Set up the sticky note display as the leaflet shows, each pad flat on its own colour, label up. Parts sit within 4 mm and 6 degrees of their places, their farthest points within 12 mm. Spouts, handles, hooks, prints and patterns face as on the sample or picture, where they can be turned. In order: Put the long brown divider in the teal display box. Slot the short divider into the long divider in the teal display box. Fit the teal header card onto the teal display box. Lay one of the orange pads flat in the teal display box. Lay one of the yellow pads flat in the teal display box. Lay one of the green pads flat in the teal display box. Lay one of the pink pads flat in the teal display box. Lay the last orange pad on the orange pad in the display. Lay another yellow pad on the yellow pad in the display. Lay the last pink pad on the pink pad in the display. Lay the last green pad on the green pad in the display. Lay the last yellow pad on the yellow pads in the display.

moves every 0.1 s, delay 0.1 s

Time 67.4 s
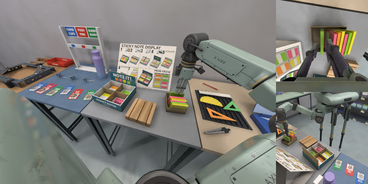C540 R560583354500600500483500401024e588541270

R500518500
R501514500
hold
hold
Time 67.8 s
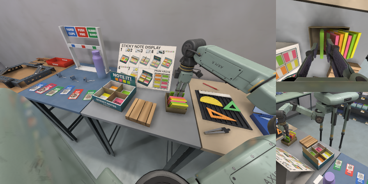C540 R560589354500600500483500401024e589544270

R499499500500500500483
hold
R500500500
hold
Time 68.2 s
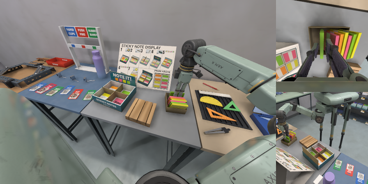C540 R560589354500600500483500401018e589544270

hold
hold
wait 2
R500492500
R500482500
